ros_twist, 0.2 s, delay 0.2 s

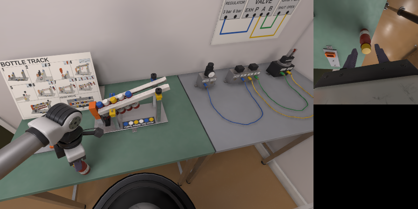R 489 234 103, -13 25 -96, -89 -45 0, 52. Base. Camera 246 -16 626, 64 -14 -75, -21 -98 0

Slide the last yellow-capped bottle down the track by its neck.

twist: {linear: {x: 0.000, y: 0.000, z: 0.000}, angular: {x: 0.04, y: -0.01, z: 0.00}}
gripper: {position: 0.017}
cmd_vel: {linear: {x: 0.000, y: 0.000}, angular: {z: 0.00}}
